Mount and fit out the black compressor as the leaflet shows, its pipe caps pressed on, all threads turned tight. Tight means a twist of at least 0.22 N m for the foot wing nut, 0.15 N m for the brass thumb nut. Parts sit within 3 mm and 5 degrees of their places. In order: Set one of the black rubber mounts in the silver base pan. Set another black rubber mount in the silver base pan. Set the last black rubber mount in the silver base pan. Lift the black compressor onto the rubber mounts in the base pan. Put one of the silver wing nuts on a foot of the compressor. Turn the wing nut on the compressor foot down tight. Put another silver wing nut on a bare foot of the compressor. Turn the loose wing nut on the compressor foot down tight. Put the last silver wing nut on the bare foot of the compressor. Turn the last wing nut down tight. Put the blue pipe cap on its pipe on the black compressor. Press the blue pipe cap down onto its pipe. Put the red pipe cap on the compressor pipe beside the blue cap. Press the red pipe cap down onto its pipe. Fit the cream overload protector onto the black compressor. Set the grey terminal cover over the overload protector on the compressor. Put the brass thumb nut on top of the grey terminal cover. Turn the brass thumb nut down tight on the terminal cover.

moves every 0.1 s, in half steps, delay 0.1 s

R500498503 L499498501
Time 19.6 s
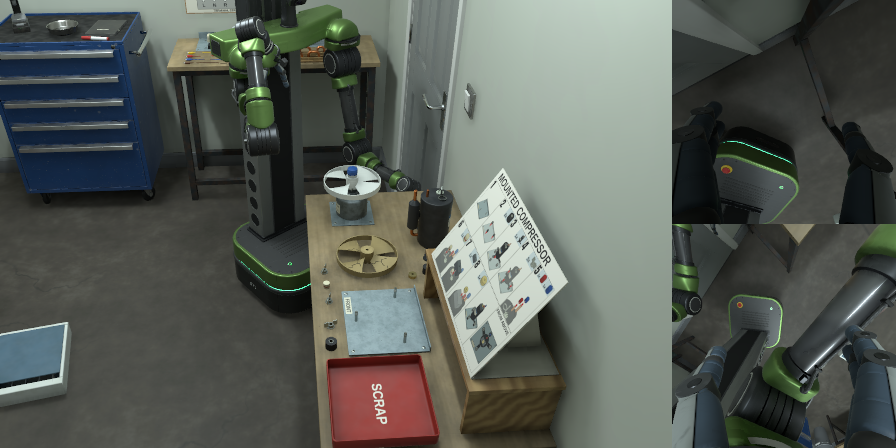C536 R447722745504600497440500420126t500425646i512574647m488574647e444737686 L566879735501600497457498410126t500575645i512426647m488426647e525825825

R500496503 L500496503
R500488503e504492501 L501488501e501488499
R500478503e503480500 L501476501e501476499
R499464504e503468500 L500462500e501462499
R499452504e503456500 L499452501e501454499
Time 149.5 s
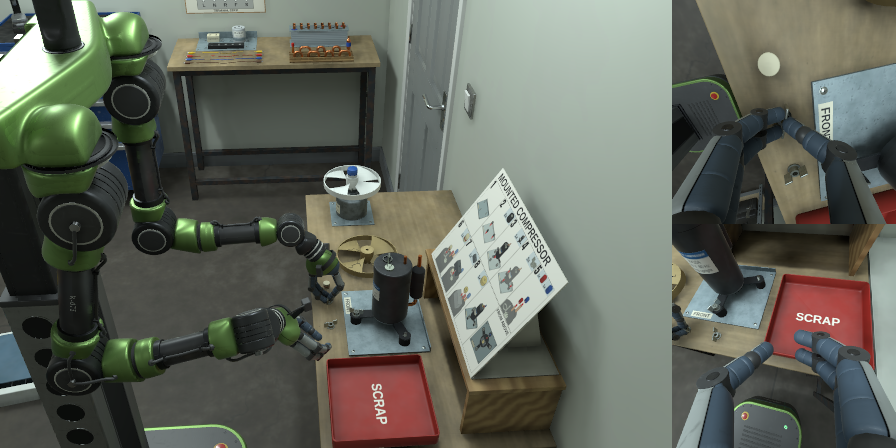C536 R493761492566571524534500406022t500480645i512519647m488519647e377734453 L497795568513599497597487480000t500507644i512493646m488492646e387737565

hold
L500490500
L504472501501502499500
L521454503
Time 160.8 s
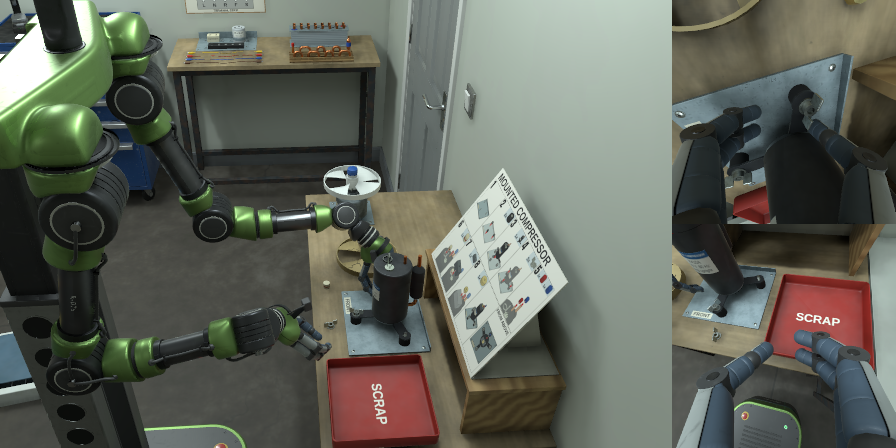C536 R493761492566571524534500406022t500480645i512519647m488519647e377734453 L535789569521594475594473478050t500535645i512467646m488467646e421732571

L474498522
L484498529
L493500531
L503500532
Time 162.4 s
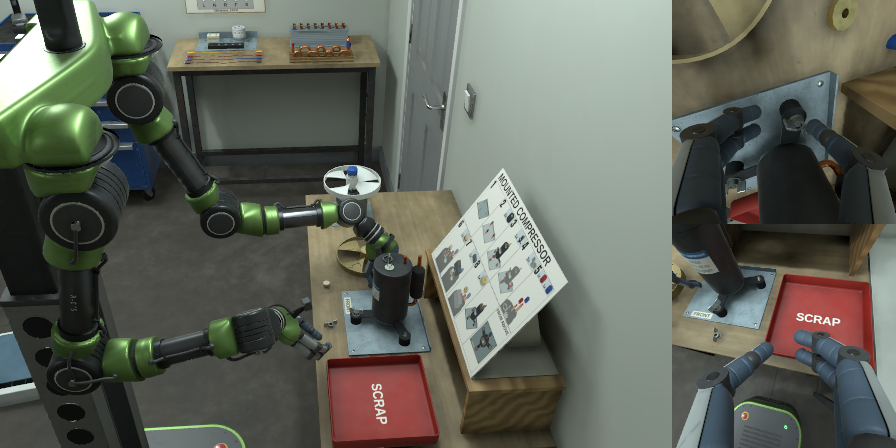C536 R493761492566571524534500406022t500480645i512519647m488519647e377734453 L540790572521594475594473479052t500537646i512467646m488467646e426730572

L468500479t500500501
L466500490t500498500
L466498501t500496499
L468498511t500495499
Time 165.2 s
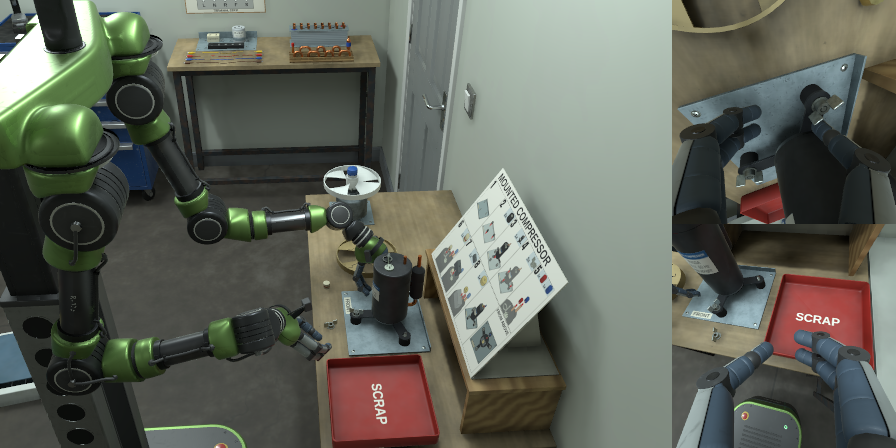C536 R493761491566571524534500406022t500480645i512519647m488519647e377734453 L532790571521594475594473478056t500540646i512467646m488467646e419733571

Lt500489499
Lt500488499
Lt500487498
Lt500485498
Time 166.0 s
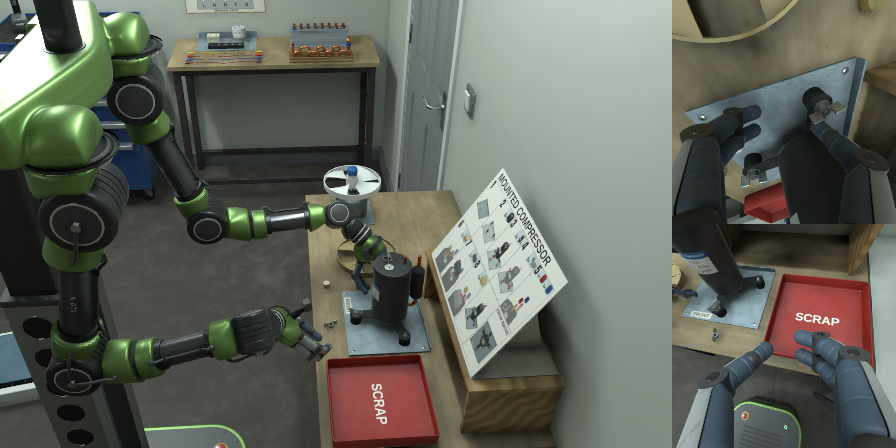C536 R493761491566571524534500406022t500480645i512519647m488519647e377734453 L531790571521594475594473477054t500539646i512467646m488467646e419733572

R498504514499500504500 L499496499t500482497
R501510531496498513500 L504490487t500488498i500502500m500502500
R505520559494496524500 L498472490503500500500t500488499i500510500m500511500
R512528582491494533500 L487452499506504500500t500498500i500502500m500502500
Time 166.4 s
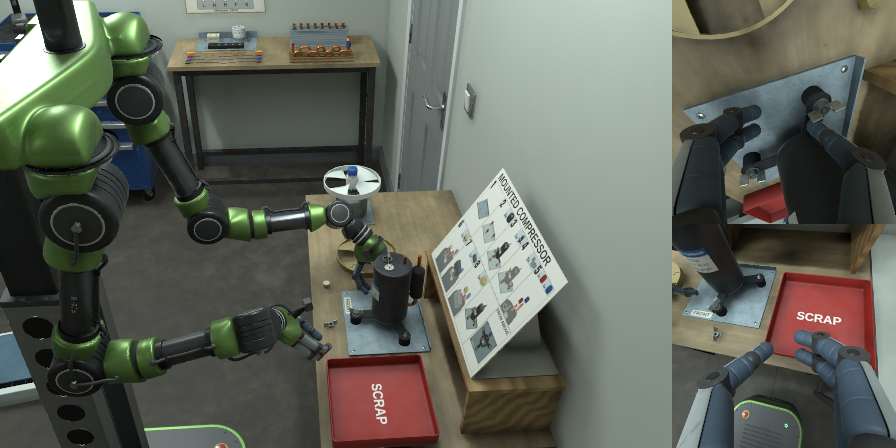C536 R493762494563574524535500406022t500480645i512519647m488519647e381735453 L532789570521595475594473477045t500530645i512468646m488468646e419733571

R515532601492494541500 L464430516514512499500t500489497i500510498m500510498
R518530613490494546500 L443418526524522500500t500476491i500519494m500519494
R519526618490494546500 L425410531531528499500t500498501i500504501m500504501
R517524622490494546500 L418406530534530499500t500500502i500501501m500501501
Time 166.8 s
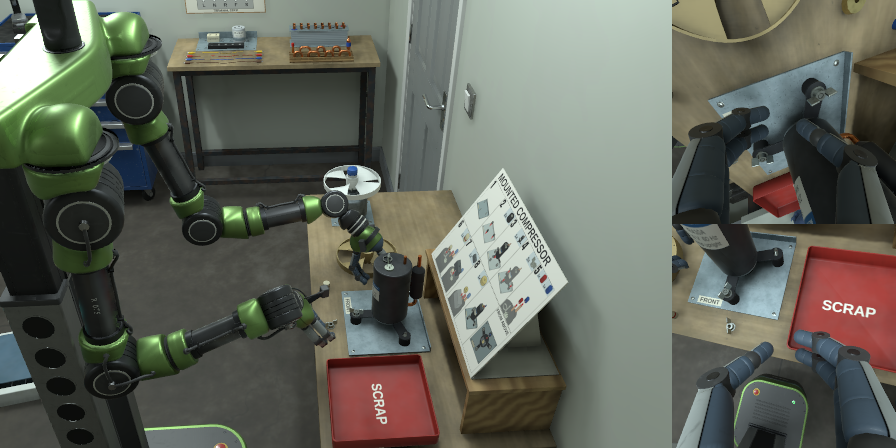C536 R496768511543588521537504407022t500480645i512519647m488519647e401737456 L526778573520596482591475468012t500512640i512484643m488483643e413734570

R516526621490494546500 L415404525535530497500t500511505i500493503m500494503
R516530618491494548500 L417404519535530497500
R514542603490494546500 L424406511535532494500i500497501m500497501
R512554587492496544500 L431406504537532493500
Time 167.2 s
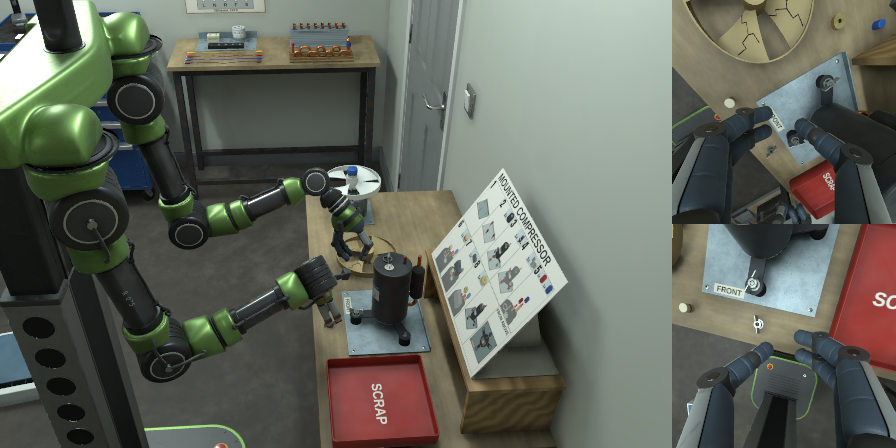C536 R499773531517597517538509408022t500480645i512519647m488519647e423733468 L512762578520598499584482448027t500522645i512478646m488479646e405736569

R505558559494498536500 L440404494535530492500
R501552534497500527500 L448402482536530490500
R498534514496500516500 L464402472533530487500
R497516503 L477404463533530485500
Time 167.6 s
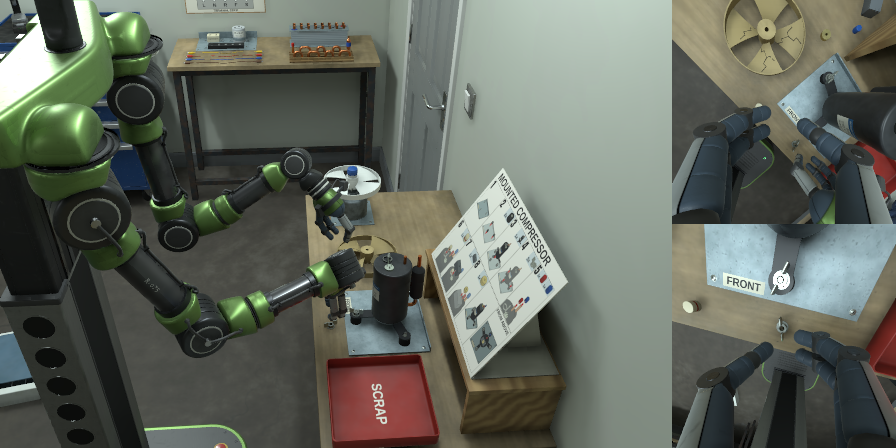C536 R500783541497599513537513408022t500480645i512519647m488519647e434729475 L503746577527595515572490431028t500523646i512478646m488478647e400737567

L501410457531530485500
L521418454529528483500
L534434458524524486500
L534452466517518488500
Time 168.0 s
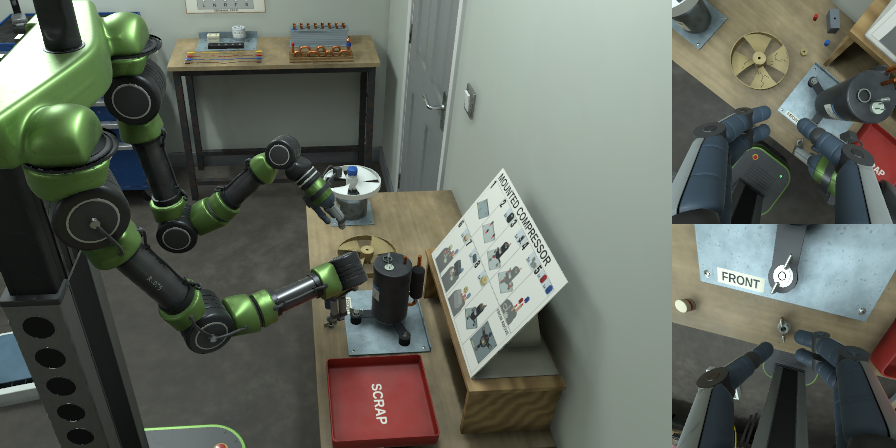C536 R500784542495599512537513408022t500480645i512519647m488519647e434728475 L503731571540588526558497419028t500523646i512478646m488478647e404736566

L525472479
hold
L501496496501502499500
hold
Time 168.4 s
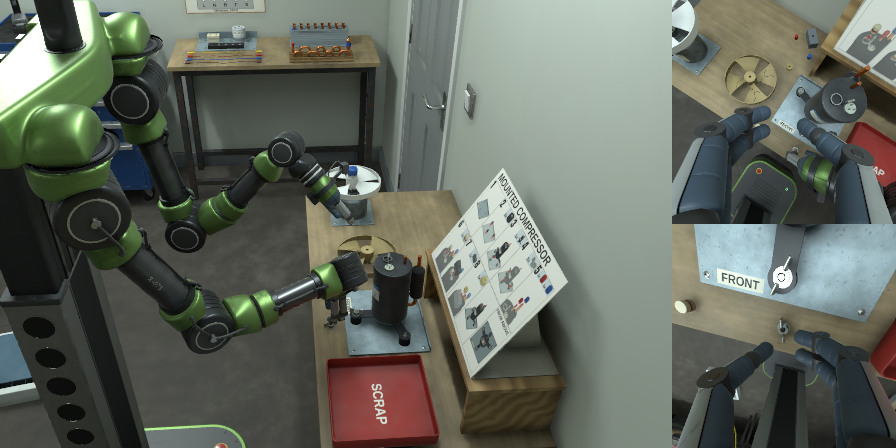C536 R500784541495599512537513408022t500480645i512519647m488519647e434728475 L508727567545585528553500415028t500523646i512478646m488478647e408736566

hold
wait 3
R500500497
hold
hold
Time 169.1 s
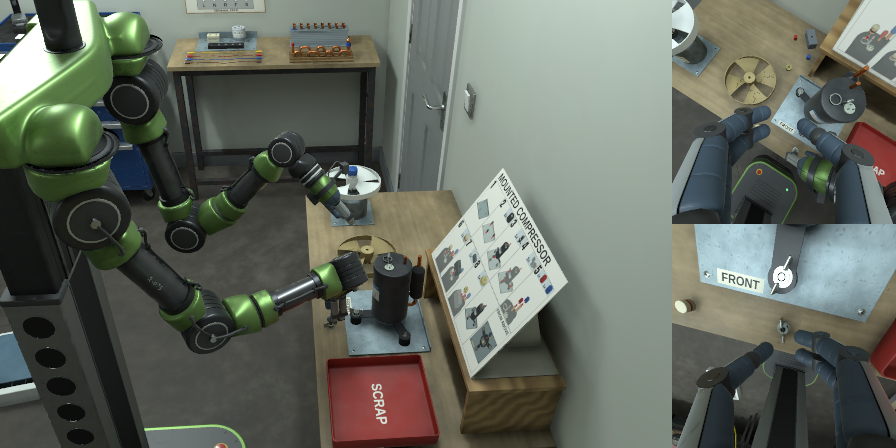C536 R500784541495599512537513408022t500480645i512519647m488519647e434728475 L508727567545585528553500415028t500523646i512478646m488478647e408736566

hold
R499512501501498499500
R497526506503496500500
R495540509
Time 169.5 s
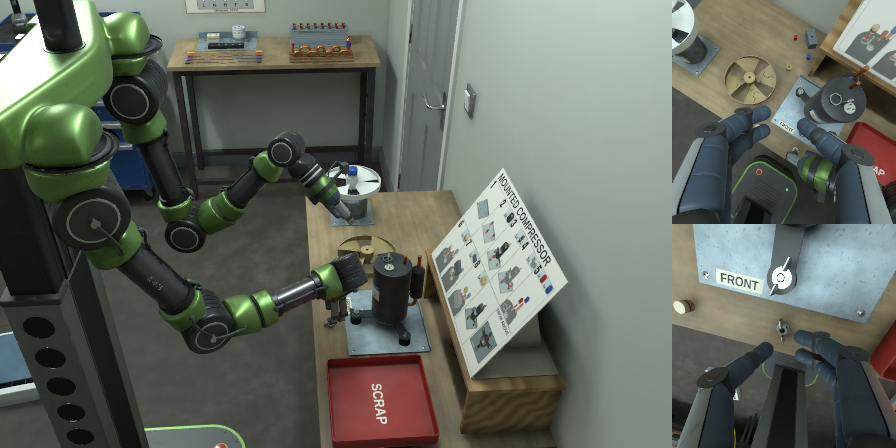C536 R500786542495599513538514408022t500480645i512519647m488519647e434728475 L508727567545585528553500415028t500523646i512478646m488478647e408736566

R496546510500496500500
R496546507
R496540504
R496524502
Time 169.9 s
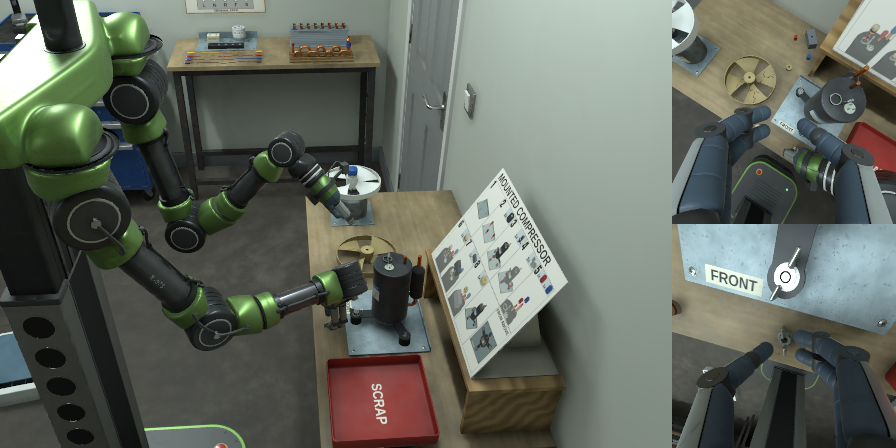C536 R500794543494599513539514409022t500480645i512519647m488519647e436727477 L508727567545585528553500415028t500523646i512478646m488478647e408736566

R497510500501500499500
hold
Rt500504500i500495500m500496500
Rt500505500i500494500m500495500
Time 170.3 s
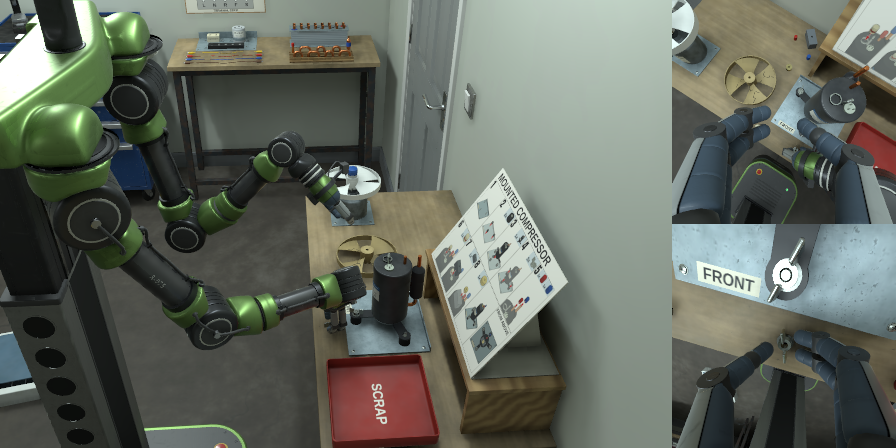C536 R499795543495599513540514409021t500480646i512518647m488519647e436727477 L508727567545585528553500415028t500523646i512478646m488478647e408736566

Rt500505500i500494500m500495500
Rt500505500i500494500m500495500
Rt500505500i500494500m500495500
Rt500505500i500494500m500495500
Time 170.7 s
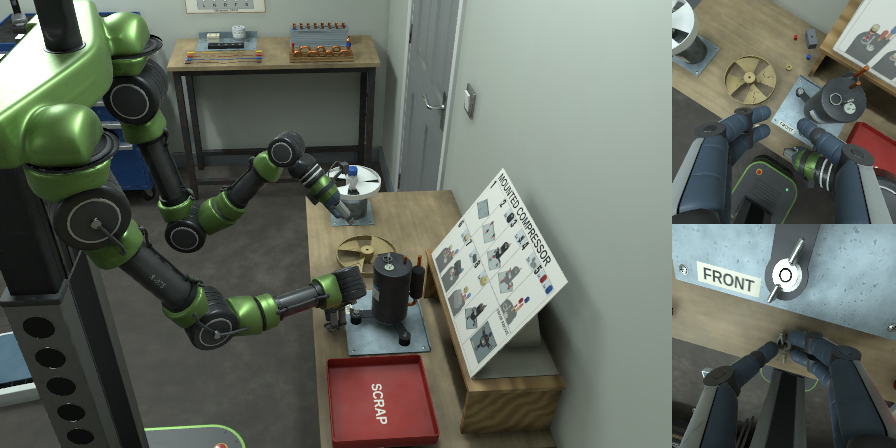C536 R499795543495599513540514409007t500487646i512511647m488513647e436727477 L508727567545585528553500415028t500523646i512478646m488478647e408736566

Rt500505500i500494500m500495500
Rt500505500i500495500m500495500
Rt500505500m500494500
Rt500503498i500496498m500497498
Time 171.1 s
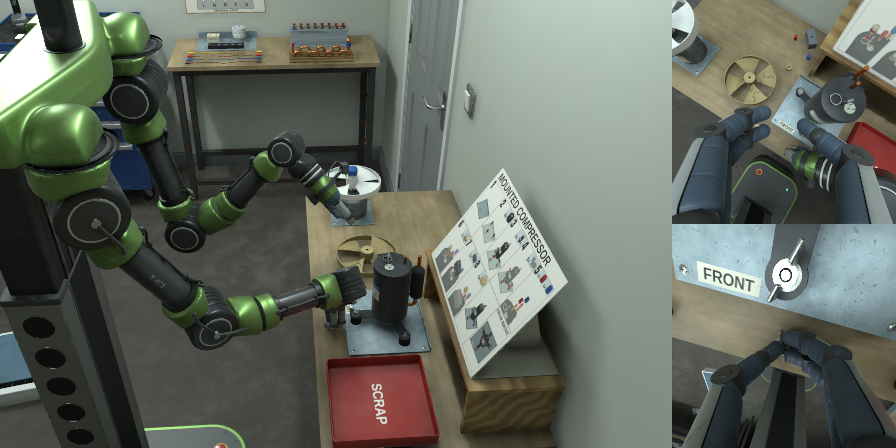C536 R499795543495599513540514409000t500491646i512507648m488508647e436727477 L508727567545585528553500415028t500523646i512478646m488478647e408736566

Rt500507496i500493496m500495497
Rt500510494i500491495m500493496
Rm500494497
Ri500491496m500493497
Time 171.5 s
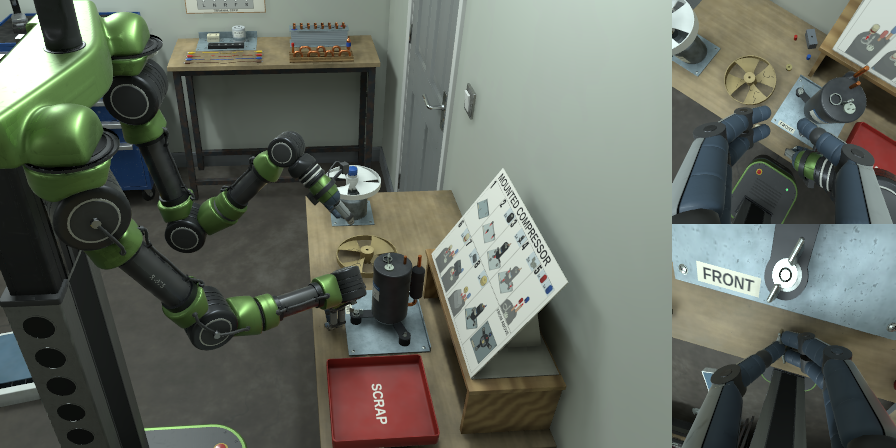C536 R499795543495599513540514409000t500492645i512505646m488507646e436727477 L508727567545585528553500415028t500523646i512478646m488478647e408736566

hold
R497490497
R493476496
R477460492
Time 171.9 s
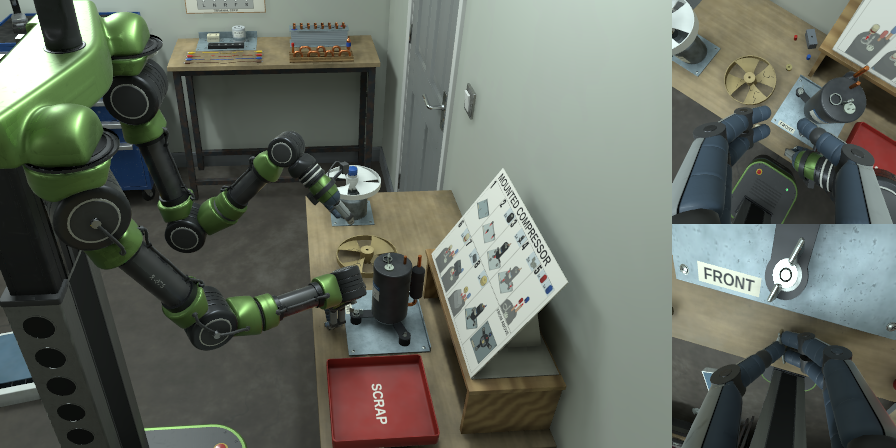C536 R499795543495599513540514409000t500492645i512505646m488507646e436727477 L508727567545585528553500415028t500523646i512478646m488478647e408736566

R449450491
R419454490
R396464491
R385474492
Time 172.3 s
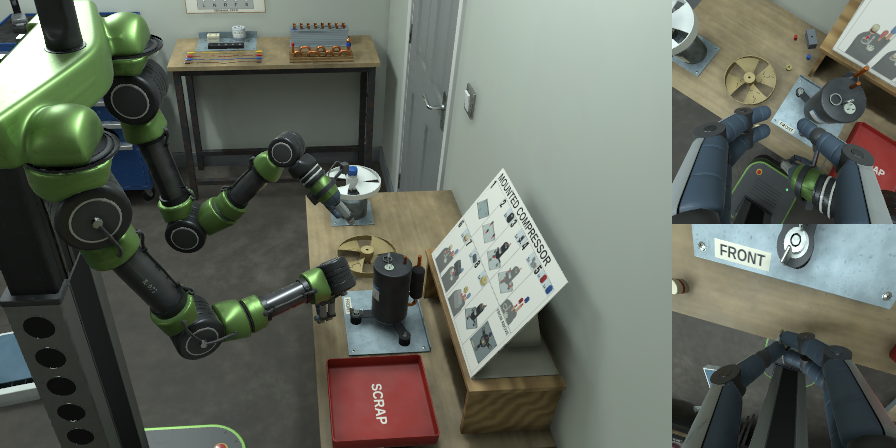C536 R488787542495599513539514409000t500492645i512505646m488507646e425732472 L508727567545585528553500415028t500523646i512478646m488478647e408736566

R379480492
R384480490 L499498499
R391478491
R409476492
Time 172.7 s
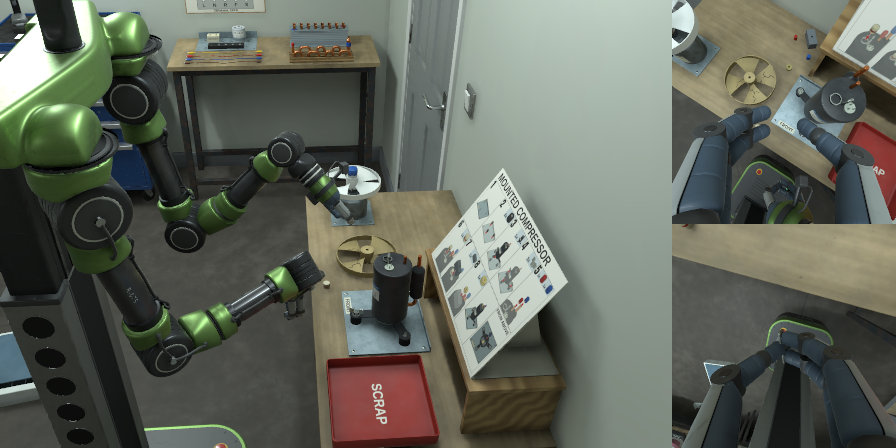C536 R469783541495599513539514409000t500492645i512505646m488507646e411736464 L508727567545585528553500415028t500523646i512478646m488478647e408736566

R429480494
R455486496
hold
hold
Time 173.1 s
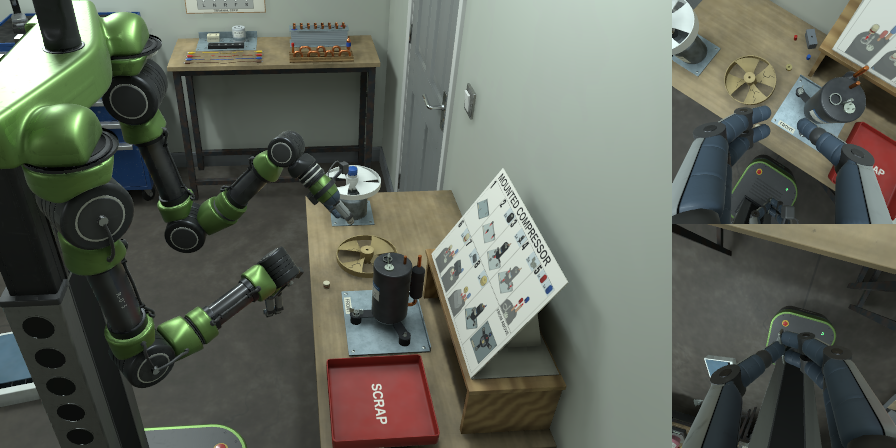C536 R460780540495599513540514409000t500492645i512505646m488507646e405737460 L508726567545585528553500415028t500523646i512478646m488478647e408736566

hold
hold
R499498499
hold
B502505500
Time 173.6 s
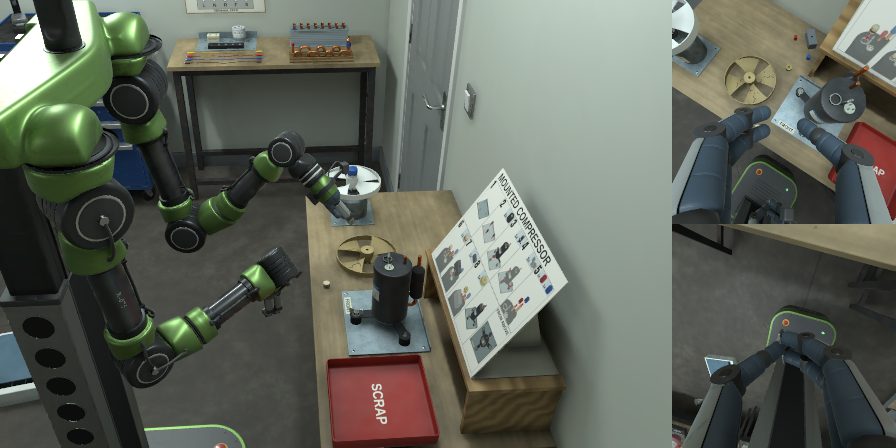C536 R460780540495599513539514409000t500492645i512505646m488507646e405737460 L508726567545585528553500415028t500523646i512478646m488478647e408736566

B504513500
B508523500
B511531499
B515540499
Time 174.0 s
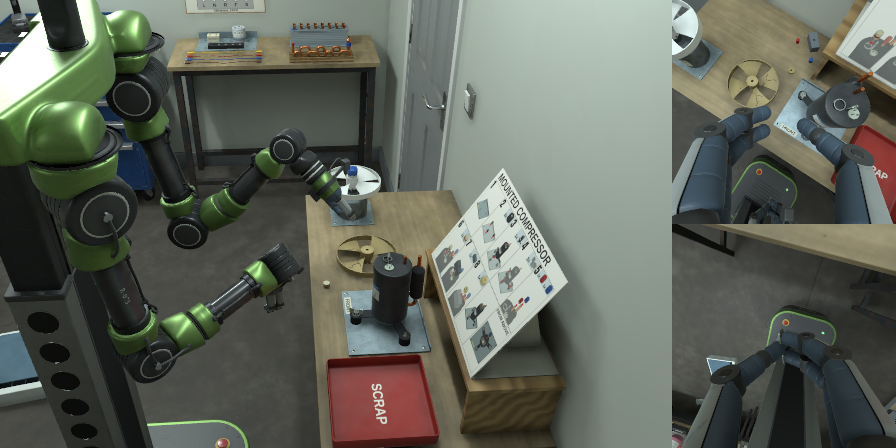C536 R462780548495599514539514409000t500492645i512505646m488507646e407737468 L510726574545585528553500415028t500523646i512478646m488478647e410736574

B517548500
B520555500
B521560499
B523564499
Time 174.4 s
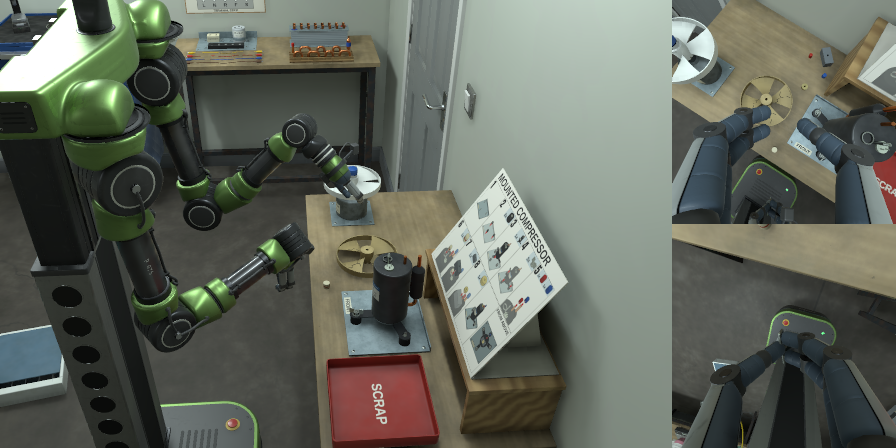C536 R468780570495599513539514409000t500492645i512505646m488507646e413737490 L516726597545585528553500415028t500523646i512478646m488478647e416736596

B524567500
B525569500
B524569499
B524568499
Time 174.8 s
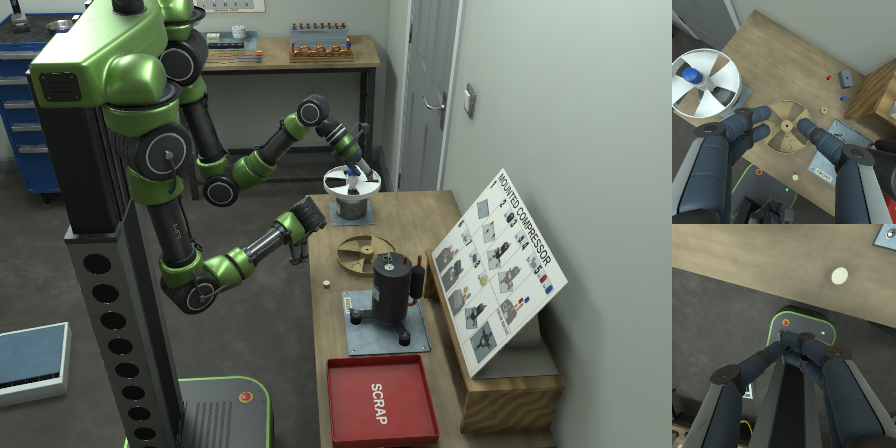C536 R476780599495599513539514409000t500492645i512505646m488507646e421737519 L524727626545585528553500415028t500523646i512478646m488478647e424736625

B523565499
B522562499
B520557499
B518551500
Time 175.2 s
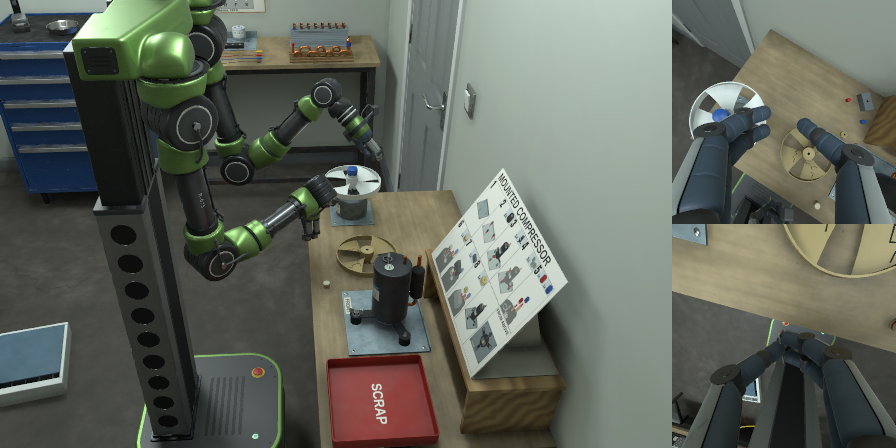C536 R483780625495599513539514409000t500492645i512505646m488507646e428737545 L531727652545585527552500415028t500523646i512478646m488478647e432736651

B516543500
B513535500
B509526500
B506517500
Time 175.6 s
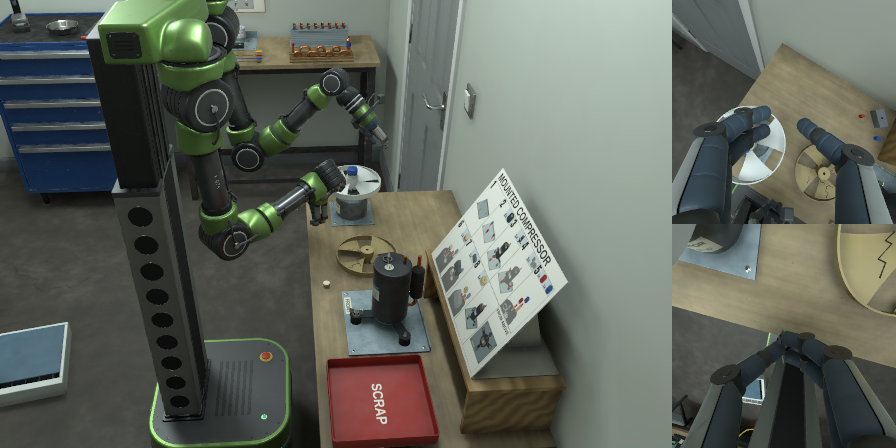C536 R488781641495599513539514409000t500492645i512505646m488507646e432737561 L536727668545585527552500415028t500523646i512478646m488478647e436736666

hold
hold
hold
R499496477500506500500 B500501500
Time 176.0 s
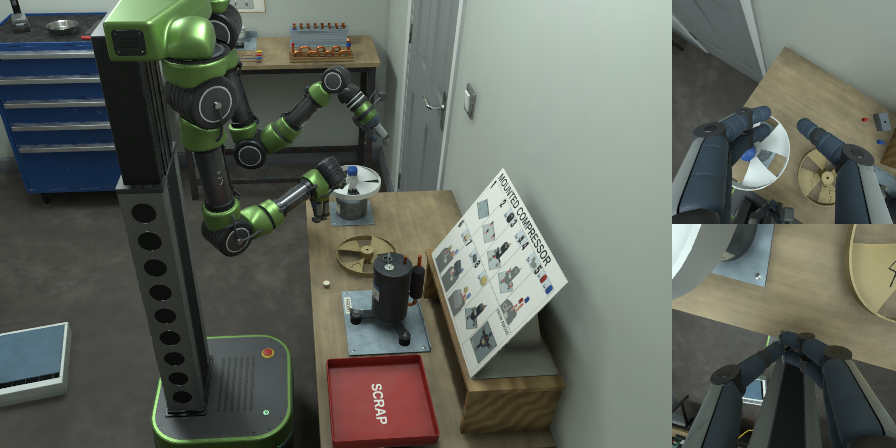C536 R488780642495599513539514409000t500492645i512505646m488507646e433737562 L536726669545585528552500415028t500523646i512478646m488478647e437736668

R501496457500514500500
R507494425500524500500
R513490398500532500500
R518484375500538500500
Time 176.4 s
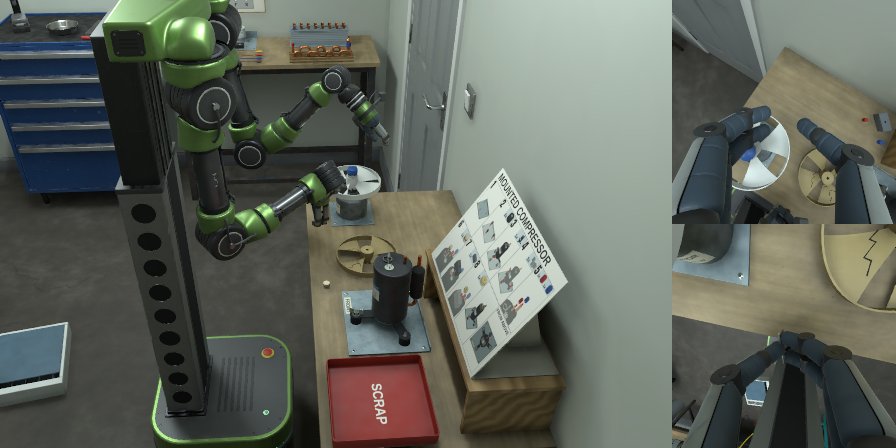C536 R489779632496599514528514405000t500492645i512505646m488507646e427737557 L537727670545585527552500415028t500523646i512478646m488478647e437736669

R523480366500542500500
R527474364500542500500
R532468369499542499500
R536460373499542499500
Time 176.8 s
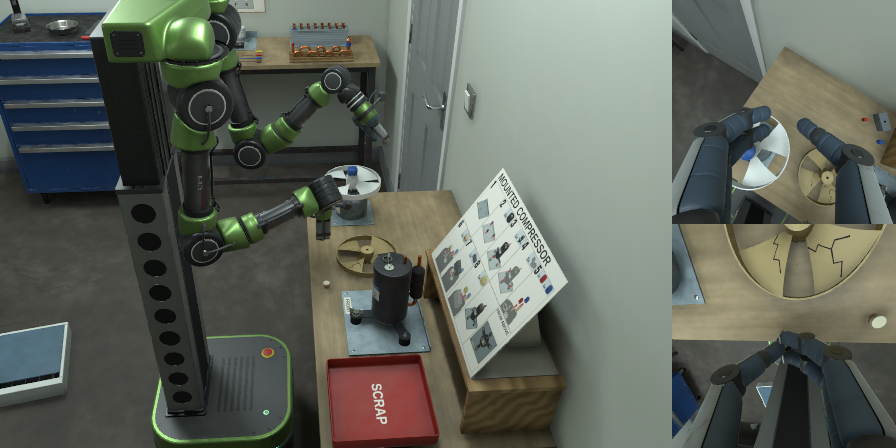C536 R494775610499599515505515401000t500492645i512505646m488507646e415736553 L536726669545585528552500415028t500523646i512478646m488478647e437736669

R539454378497542500500
R542446381497542500500
R544440382497542500500
R547434385499540499500
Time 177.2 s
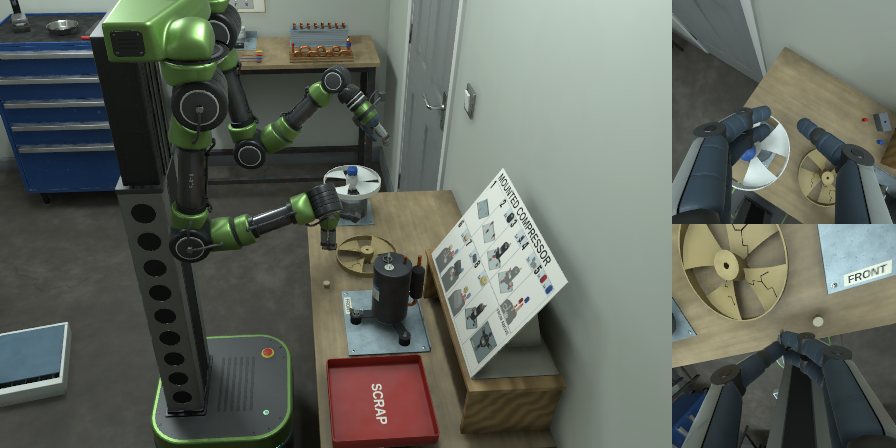C536 R500767590503599515480515403000t500492645i512505646m488507646e412736557 L536726669545585528552500415028t500523646i512478646m488478647e437736669

R548428389499540499500
R550422396497540500500
R550418399497540500500
R551414403497540500500
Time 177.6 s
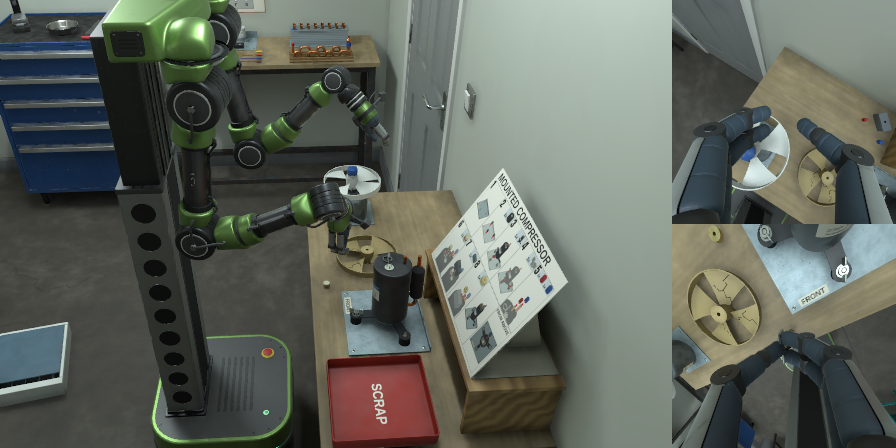C536 R509755572506599513458515410000t500492645i512505646m488507646e419737560 L536726669545585528552500415028t500523646i512478646m488478647e437736669

R552412406500540500500
R553408410500540500500
R555408412500540500500
R556408413497540500500
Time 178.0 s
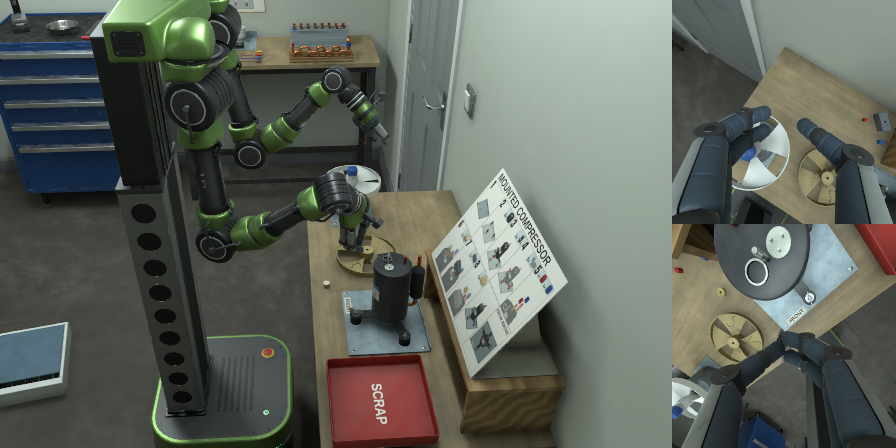C536 R518740556509599512439515422000t500492645i512505646m488507646e434737556 L536726669545585528552500415028t500523646i512478646m488478647e437736669

R558410414497542500500
R562416416497544500500
R563426417500546500500
R566460420500546500500
